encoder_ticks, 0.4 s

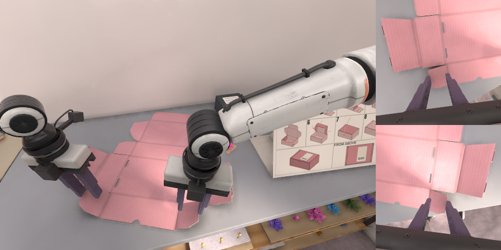R joints 109 18 -115 115 98 -61 103, 353 -20 54, 2 9 -100, -18 -98 -9, 40. L joints 90 61 -96 114 91 -81 42, 405 256 55, -2 -9 -100, -18 -98 9, 40. Torso joints 301. Base. Camera 154 -4 499, 76 -3 -65, -4 -100 0
3283,2248,739,3358,3159,1358,3219,40,3069,2747,955,3349,3086,1125,2528,40,301,0,0,2048

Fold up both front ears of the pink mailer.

3269,2293,710,3400,3106,1381,3223,40,3042,2777,951,3321,3077,1149,2470,40,301,0,0,2048
